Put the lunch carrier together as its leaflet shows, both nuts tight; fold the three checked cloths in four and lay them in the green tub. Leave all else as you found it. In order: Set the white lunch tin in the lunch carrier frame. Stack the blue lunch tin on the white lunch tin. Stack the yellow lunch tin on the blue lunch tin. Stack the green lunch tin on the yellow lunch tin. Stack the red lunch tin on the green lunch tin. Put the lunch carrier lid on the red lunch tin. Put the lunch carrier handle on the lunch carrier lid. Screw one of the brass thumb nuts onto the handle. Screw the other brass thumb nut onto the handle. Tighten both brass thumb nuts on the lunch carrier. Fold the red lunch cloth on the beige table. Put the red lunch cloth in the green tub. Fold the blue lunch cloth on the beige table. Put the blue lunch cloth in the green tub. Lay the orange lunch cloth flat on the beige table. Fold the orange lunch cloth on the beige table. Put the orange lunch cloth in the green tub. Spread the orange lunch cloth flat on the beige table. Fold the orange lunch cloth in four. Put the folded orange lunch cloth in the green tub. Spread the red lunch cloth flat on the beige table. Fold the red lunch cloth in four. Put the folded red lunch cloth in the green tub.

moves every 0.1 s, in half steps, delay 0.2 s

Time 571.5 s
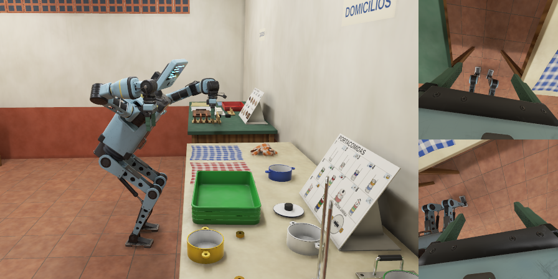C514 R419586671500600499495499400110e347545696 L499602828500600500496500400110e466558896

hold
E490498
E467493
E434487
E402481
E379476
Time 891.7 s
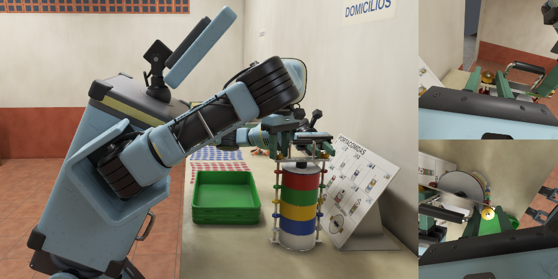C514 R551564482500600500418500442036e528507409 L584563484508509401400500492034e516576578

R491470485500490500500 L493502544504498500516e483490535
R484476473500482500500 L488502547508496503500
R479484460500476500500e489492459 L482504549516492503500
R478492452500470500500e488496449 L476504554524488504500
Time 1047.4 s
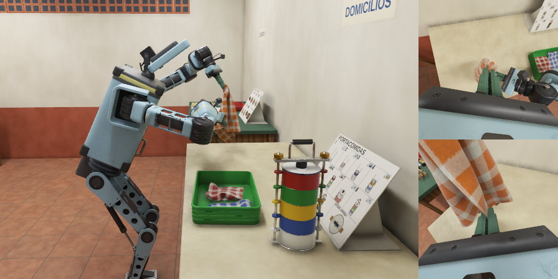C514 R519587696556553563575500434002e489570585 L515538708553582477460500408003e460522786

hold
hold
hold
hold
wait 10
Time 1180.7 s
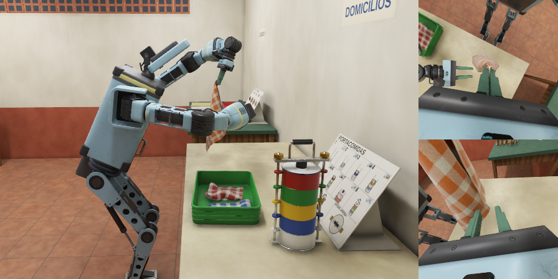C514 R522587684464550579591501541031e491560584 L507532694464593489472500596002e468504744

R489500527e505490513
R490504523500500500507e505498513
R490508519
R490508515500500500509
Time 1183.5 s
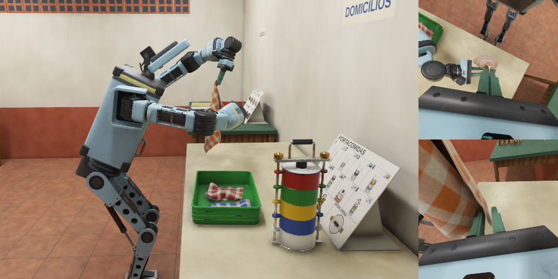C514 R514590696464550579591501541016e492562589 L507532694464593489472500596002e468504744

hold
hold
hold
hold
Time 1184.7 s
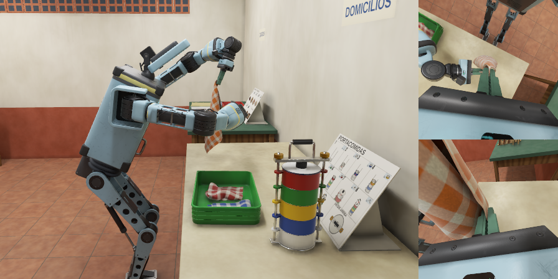C514 R514590696464550579591501541002e492562589 L507532694464593489472500596002e468504744

hold
R502498498 L504500500
R505496494496502498500 L508502503502496498500
R511492487492504495500 L512508503502490496500
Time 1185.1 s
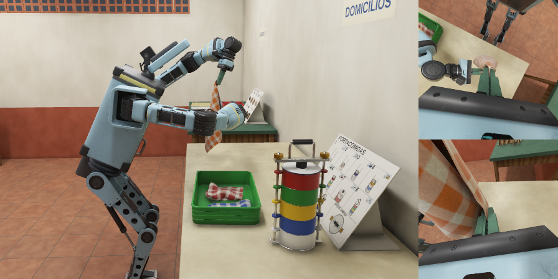C514 R514590696464550579591501541002e492562589 L507532695464593489471500596002e468504744

R518490484488504495500 L517510506503486494500
R522488480487504493500e502462496 L523510508503482492500
R525486476485506492500 L527512509503480490500
R527484473483508492500 L525512509505478490500
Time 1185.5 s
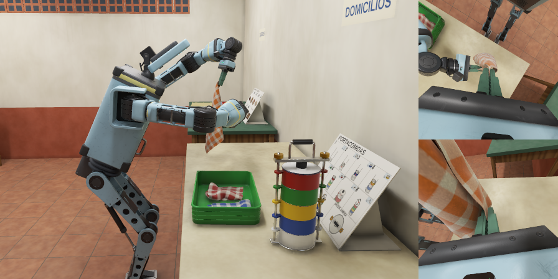C514 R518588693469558575592500538002e492556588 L511534696469594488462499592002e468504745

R527484475483508492500 L525514509505478492500
R527484475483508492500 L527512509505478492500
R527486475483508492500 L529514511503478492500e498496504
R525486474483506492500 L527514511503478490500
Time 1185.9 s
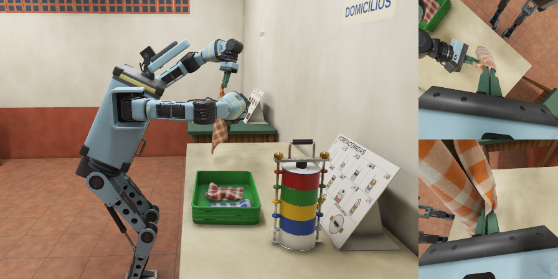C514 R523584687477568569594499533002e492548586 L517537698477596487447499585002e468505747

R525484474483506490500 L527512511505478490500
R525484474483506492500 L527512509505480490500
R527484475483508492500 L527512509505480492500
R527484475483508492500 L527512509505478492500
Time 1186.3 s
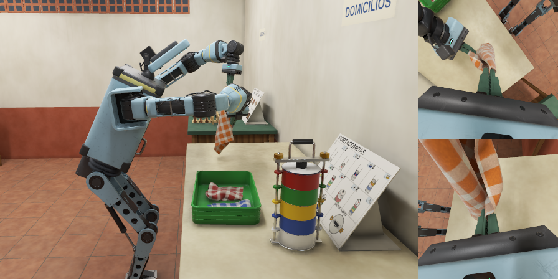C514 R529581681484578561596497529002e492541587 L523540700486598487434500575002e467504747

R527484475483506490500e495464506 L527512509503478492500
R527484475485508492500e495466506 L527512509503478490500
R525482472485508492500e496468504 L527512511505478490500
R525484472483506492500 L525514511505478492500
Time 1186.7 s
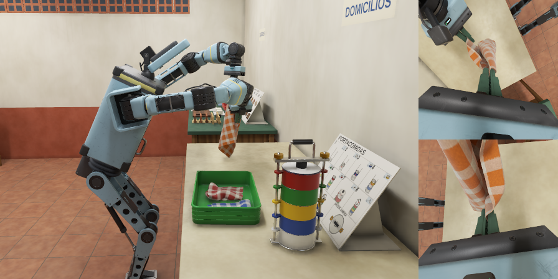C514 R535577676493586551597494524002e491534588 L529542702494599488423503564002e468505748

R527480475483506490500 L527512509503478490500
R527484475483508490500 L527512511503478490500
R525484472483508492500 L527512511505478492500
R525482472483508492500 L527512511505478492500e501498490
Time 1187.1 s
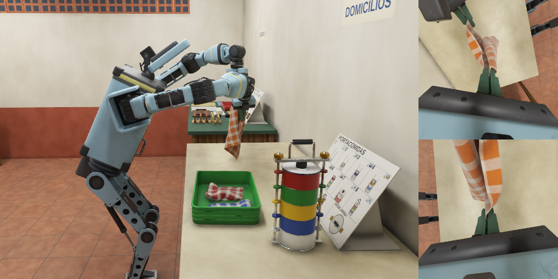C514 R540574670501592540598491520002e490529590 L534545704502600491414506550002e468505748

R527482473483508492500 L527512509505480490500
R527482475485506492500 L527510511503478490500
R525484474485506492500 L525512513503478492500
R527482473483508490500 L527512513505478492500
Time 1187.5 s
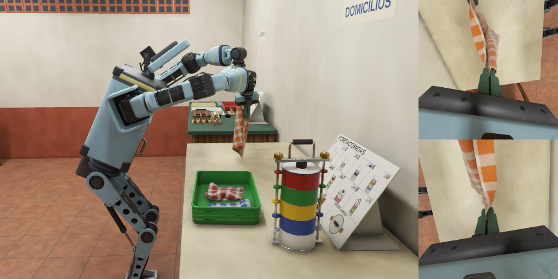C514 R545570665507595530598488516002e490525592 L540548706508600495408510538002e468505746

R527480473483508490500 L527512511505478490500
R525482472483508492500 L525514509505478490500
R525482472483506492500 L525512511503478492500
R525482472483506492500e494478519 L527512513503478492500
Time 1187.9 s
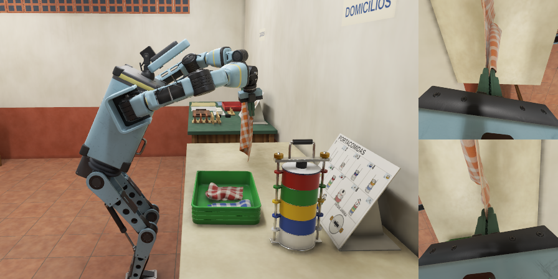C514 R551566658515598515598483512002e489520596 L546551709516599501403515521002e470507744

R527480473483508490500 L527512513505480490500
R527480473483508490500 L527512515507478491500
R525482468485508492500 L526512517505478492500
R523484468487508493500 L524510517505480492500
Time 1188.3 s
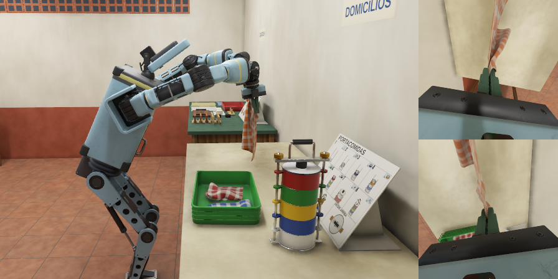C514 R557561653522598502597478510002e488516601 L552553711521598506402521506002e471509741

R523486470487506493500 L520508518507482493500
R517488476490504495500 L514506518507486495500
R507492491494502497500 L508504505502492498500
L504502502
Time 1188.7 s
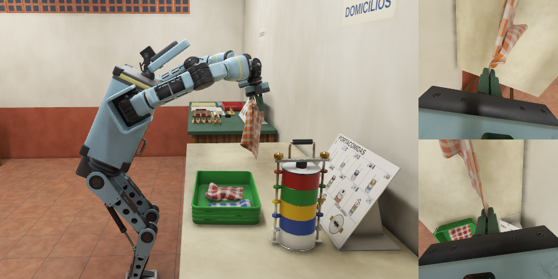C514 R561558648525596493597475508002e488515603 L556555714525596511403525495002e472511739

hold
hold
hold
hold
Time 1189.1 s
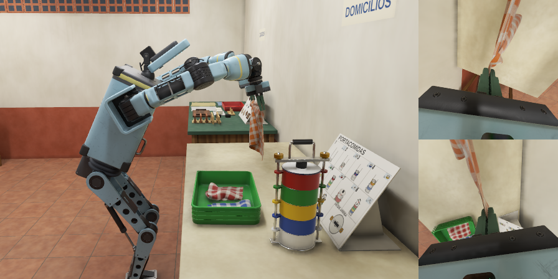C514 R562558647526596491596475508002e488515604 L556556714525596512404526493002e473512738

hold
hold
hold
hold
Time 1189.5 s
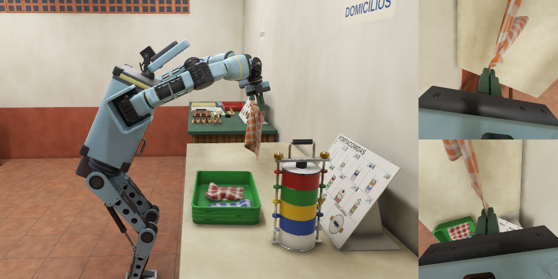C514 R562558647526596491596475508002e488515604 L556556714525596512404526493002e473512738

hold
hold
hold
hold
